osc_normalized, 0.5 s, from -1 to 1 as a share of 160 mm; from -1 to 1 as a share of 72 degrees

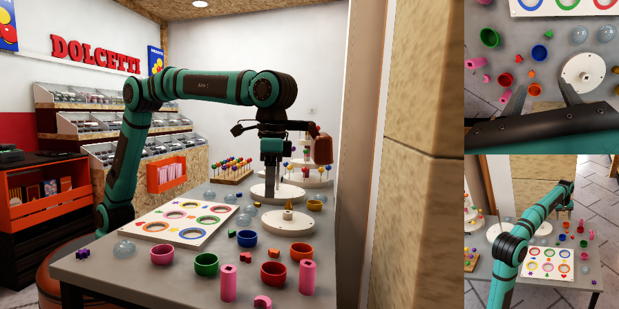R 891 -21 929, 0 0 -100, -54 84 0, 64. Camera 1222 -545 1101, -64 75 -15, 76 65 1

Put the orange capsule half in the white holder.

[0.409, 0.015, -0.425, 0.002, 0.004, -0.031, -0.16]
